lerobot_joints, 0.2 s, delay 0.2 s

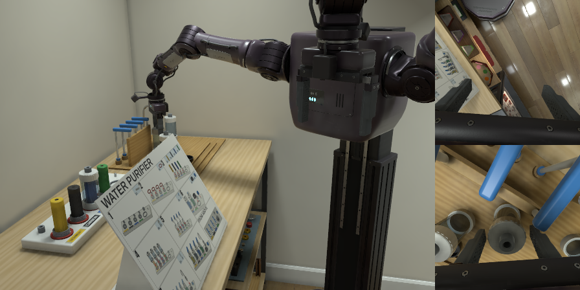R joints 120 64 105 53 61 34 -14, 143 -789 888, 0 0 -100, -36 -93 0, 68. L joints 157 29 -139 99 -78 53 139, 462 221 1178, 0 0 -100, 0 100 0, 110. Torso joints 708. Base. Camera 1057 584 1363, -64 -70 -32, -74 68 -2
{"right_j1.pos": 119.9, "right_j2.pos": 64.1, "right_j3.pos": 104.7, "right_j4.pos": 53.2, "right_j5.pos": 61.5, "right_j6.pos": 34.5, "right_j7.pos": -13.7, "right_grip.pos": 62, "left_j1.pos": 157.5, "left_j2.pos": 28.9, "left_j3.pos": -139.4, "left_j4.pos": 98.7, "left_j5.pos": -78.1, "left_j6.pos": 53.1, "left_j7.pos": 139.4, "left_grip.pos": 100, "t1.pos": 708.2, "forward.pos": 0.0, "left.pos": 0.0, "turn_left.pos": 0.0}

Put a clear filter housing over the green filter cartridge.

{"right_j1.pos": 119.9, "right_j2.pos": 64.3, "right_j3.pos": 104.8, "right_j4.pos": 52.9, "right_j5.pos": 61.5, "right_j6.pos": 34.7, "right_j7.pos": -13.6, "right_grip.pos": 25, "left_j1.pos": 157.5, "left_j2.pos": 28.9, "left_j3.pos": -139.3, "left_j4.pos": 98.7, "left_j5.pos": -78.1, "left_j6.pos": 53.1, "left_j7.pos": 139.4, "left_grip.pos": 100, "t1.pos": 708.2, "forward.pos": 0.0, "left.pos": 0.0, "turn_left.pos": 0.0}
